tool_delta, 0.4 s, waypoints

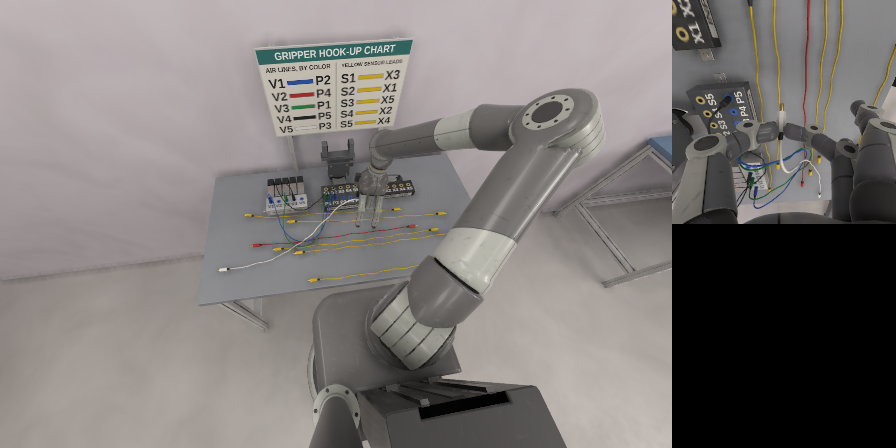R 111 769 559, -14 99 -3, 2 -3 -100, 5, tips 0 -18 159, 30 95 176, 0 10 161, -30 94 176. Base. Camera 1763, 0 86 52, 100 0 0

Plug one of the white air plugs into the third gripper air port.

R447426501505447510495t500519489i500500500m500471478r500500500 B500500500
